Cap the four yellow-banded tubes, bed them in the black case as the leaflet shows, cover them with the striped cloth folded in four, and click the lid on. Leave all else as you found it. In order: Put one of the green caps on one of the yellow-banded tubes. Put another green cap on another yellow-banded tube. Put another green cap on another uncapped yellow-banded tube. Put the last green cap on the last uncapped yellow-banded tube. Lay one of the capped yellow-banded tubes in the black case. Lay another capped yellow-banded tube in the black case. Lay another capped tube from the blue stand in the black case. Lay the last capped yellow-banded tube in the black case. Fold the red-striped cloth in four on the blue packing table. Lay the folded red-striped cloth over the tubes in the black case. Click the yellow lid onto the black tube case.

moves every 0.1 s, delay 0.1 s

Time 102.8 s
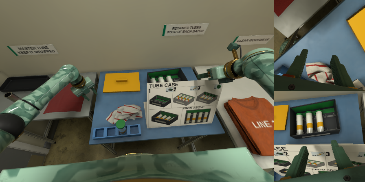C554 R580601345484582555596500528047e623577254 L429649346516599502576486564048e398584276

hold
hold
hold
hold
hold
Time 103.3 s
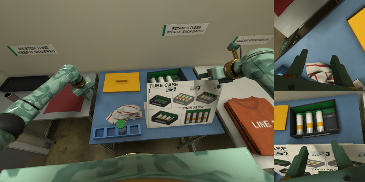C554 R580601345484582555596500528047e623577254 L429649346516599502576486564048e398584276

R487499494502495502513 L493490497504504502500
R474499488504489505500 L486479494508509504500
R459498481505484507500 L479467489513515507500
R449497476506479509500e491517487 L474459486516519508500
R444496473507477511500e487521487 L471455486517520509500
